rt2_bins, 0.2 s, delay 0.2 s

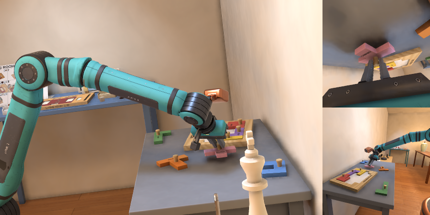R 909 -59 50, 29 62 -73, -91 42 0, 16. Camera 838 -1737 551, -6 98 -20, 99 3 -14

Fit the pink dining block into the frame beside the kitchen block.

0 127 141 132 127 127 99 255
